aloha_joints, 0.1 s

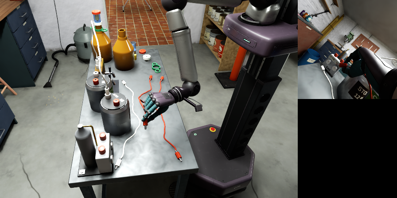R joints 12 92 24 99 -22 -86 -34, 587 146 151, 75 10 -65, 61 25 75, 6, tips 17 31 125, 18 58 126, 7 45 63, -10 44 55, -22 42 51. Torso joints 896. Base. Camera 754 671 726, -24 -72 -65, -95 32 0
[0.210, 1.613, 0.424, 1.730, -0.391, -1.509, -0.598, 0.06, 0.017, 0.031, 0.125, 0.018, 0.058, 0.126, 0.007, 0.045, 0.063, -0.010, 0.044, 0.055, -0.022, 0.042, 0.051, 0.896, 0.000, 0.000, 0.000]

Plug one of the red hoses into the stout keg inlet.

[0.200, 1.483, 0.406, 1.773, -0.278, -1.481, -0.752, 0.00, 0.019, 0.050, 0.119, 0.019, 0.042, 0.120, 0.007, 0.045, 0.063, -0.010, 0.044, 0.055, -0.021, 0.042, 0.051, 0.896, 0.000, 0.000, 0.000]
